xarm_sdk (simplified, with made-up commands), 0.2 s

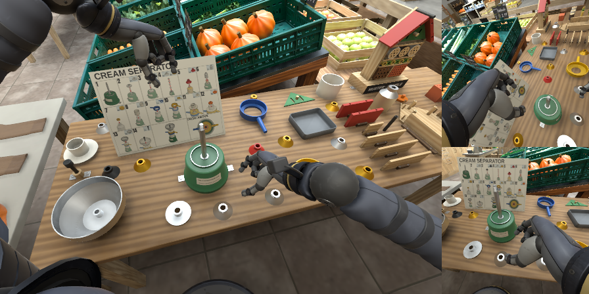R 402 28 946, -17 55 -82, 96 29 0, 35, tips 15 12 124, 15 80 126, 6 44 74, -10 41 66, -22 39 59. L 517 255 1140, -7 -29 -95, -97 24 0, 31, tips 15 -15 124, 15 -78 125, 6 -44 74, -10 -40 66, -22 -39 59. Base. Head 14 50. Camera 124 19 1405, 62 16 -77, 25 -97 0
right.set_servo_cartesian([401.6, 28.5, 946.0, -179.9, -35.1, 107.0])
right.set_gripper_position(306)
right.move_thumb(15.2, 12.4, 124.5)
right.move_index(15.2, 80.1, 125.5)
right.move_middle(6.0, 43.9, 73.8)
right.move_ring(-9.9, 40.6, 65.9)
right.move_little(-21.6, 38.9, 59.2)
left.set_servo_cartesian([516.5, 255.3, 1139.9, -179.8, -17.5, -103.8])
left.set_gripper_position(273)
left.move_thumb(15.2, -15.1, 124.1)
left.move_index(15.5, -78.2, 125.2)
left.move_middle(6.1, -43.7, 73.9)
left.move_ring(-9.7, -40.2, 66.0)
left.move_little(-21.7, -38.7, 59.3)
base.move(0.0, 0.0, 0.0)
head.move(14.4, 50.5)

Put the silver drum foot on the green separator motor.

right.set_servo_cartesian([384.5, 76.8, 934.4, -179.9, -35.0, 107.0])
right.set_gripper_position(312)
right.move_thumb(15.2, 12.5, 124.2)
right.move_index(15.1, 80.8, 125.6)
right.move_middle(6.0, 43.9, 74.5)
right.move_ring(-9.9, 40.7, 65.6)
right.move_little(-21.4, 38.9, 59.1)
left.set_servo_cartesian([516.5, 255.2, 1140.2, -179.8, -17.5, -103.8])
left.set_gripper_position(311)
left.move_thumb(14.9, -12.4, 124.4)
left.move_index(15.2, -81.4, 125.4)
left.move_middle(6.1, -43.8, 73.6)
left.move_ring(-9.8, -40.8, 66.4)
left.move_little(-20.9, -38.8, 59.2)
